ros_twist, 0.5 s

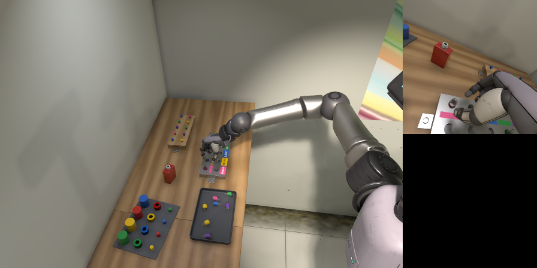R 531 -369 67, 13 30 -95, 90 -43 -1, 14, tips 13 21 105, 12 58 106, 6 36 61, -8 33 55. Base. Camera 360 412 889, 18 -73 -66, -98 -18 -6

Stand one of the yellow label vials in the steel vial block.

twist: {linear: {x: -0.018, y: 0.155, z: 0.005}, angular: {x: -0.50, y: 0.31, z: -0.33}}
gripper: {position: 0.014}
thumb: {thumb_x: 0.000, thumb_y: 0.000, thumb_z: 0.000}
index: {index_x: 0.000, index_y: 0.000, index_z: 0.000}
middle: {middle_x: -0.002, middle_y: 0.002, middle_z: 0.003}
ring: {ring_x: 0.000, ring_y: -0.001, ring_z: 0.003}
cmd_vel: {linear: {x: 0.000, y: 0.000}, angular: {z: 0.000}}
